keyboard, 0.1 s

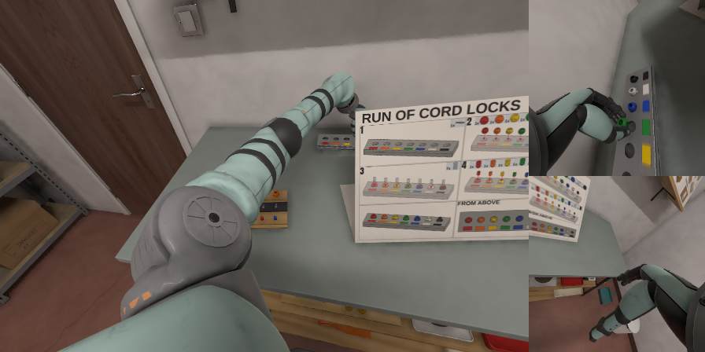R 404 236 -83, 0 100 0, 88 0 47, 81, tips 13 -10 103, 18 89 104, 3 90 105. L 262 462 665, 0 100 0, -90 0 -44, 13, tips 12 -26 105, 20 -51 106, 6 -51 105. Base. Head 62 39. Camera 514, -9 68 73, 99 13 0

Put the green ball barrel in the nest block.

L> f2 x4
